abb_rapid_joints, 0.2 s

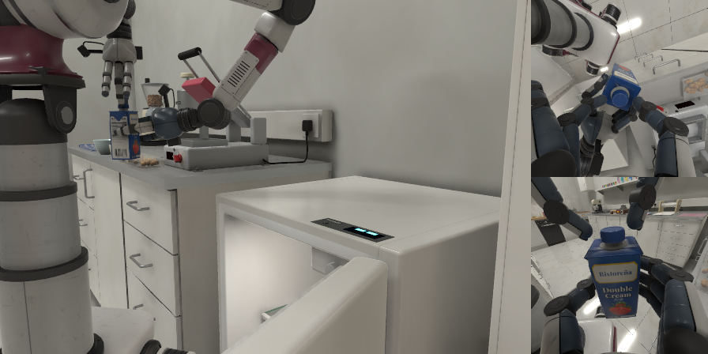R joints 96 39 25 121 -115 43 82, 327 -35 1007, 0 98 -17, 100 0 0, 50, tips 0 -37 145, 23 30 147, 0 30 147, -23 30 147. L joints 142 -7 50 120 137 37 103, 323 -25 1086, 0 1 -100, 93 37 0, 37, tips 0 29 145, 23 -103 129, 0 -27 146, -23 -103 129. Torso joints 321. Camera -620 -552 1039, 97 17 -15, 17 -99 -1
T_ROB_R: MoveAbsJ [96.5,38.7,25.2,121.1,-115.4,42.6,82.3], vmax, fine, tool0;
T_ROB_R: g_MoveTo 49.6;
T_ROB_R: Set_thumb [0.0,-36.9,144.6];
T_ROB_R: Set_index [23.0,30.2,146.7];
T_ROB_R: Set_middle [0.0,30.4,146.6];
T_ROB_R: Set_ring [-23.0,30.5,146.5];
T_ROB_L: MoveAbsJ [142.4,-7.2,49.6,120.3,137.4,36.8,103.3], vmax, fine, tool0;
T_ROB_L: g_MoveTo 37.4;
T_ROB_L: Set_thumb [0.0,28.5,145.0];
T_ROB_L: Set_index [23.0,-102.6,129.3];
T_ROB_L: Set_middle [0.0,-26.5,146.3];
T_ROB_L: Set_ring [-23.0,-102.6,129.2];
Set_torso [321.3];

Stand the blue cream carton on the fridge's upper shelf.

T_ROB_R: MoveAbsJ [96.5,38.7,25.2,121.2,-115.4,42.7,82.3], vmax, fine, tool0;
T_ROB_R: g_MoveTo 34.7;
T_ROB_R: Set_thumb [0.0,-11.6,137.9];
T_ROB_R: Set_index [23.0,16.4,143.7];
T_ROB_R: Set_middle [0.0,16.5,143.6];
T_ROB_R: Set_ring [-23.0,16.6,143.5];
T_ROB_L: MoveAbsJ [141.9,-8.1,48.9,120.5,136.7,35.4,103.8], vmax, fine, tool0;
T_ROB_L: g_MoveTo 33.3;
T_ROB_L: Set_thumb [0.0,25.0,145.0];
T_ROB_L: Set_index [23.0,-102.7,129.5];
T_ROB_L: Set_middle [0.0,-24.0,146.3];
T_ROB_L: Set_ring [-23.0,-102.7,129.5];
